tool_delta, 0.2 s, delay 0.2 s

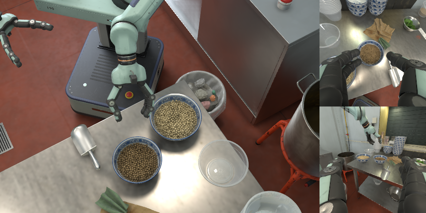R -476 1253 933, 84 7 -54, -54 3 -84, 152, tips 0 -92 177, 15 90 178, -15 90 178. L -95 1259 647, 7 76 -65, -93 -18 -31, 71, tips 0 50 177, 15 -44 178, -15 -44 178. Camera 1547, 0 88 47, 100 0 0

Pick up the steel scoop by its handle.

R500500500500500500500 L449559563513491498499t500497500i500499500m500499500
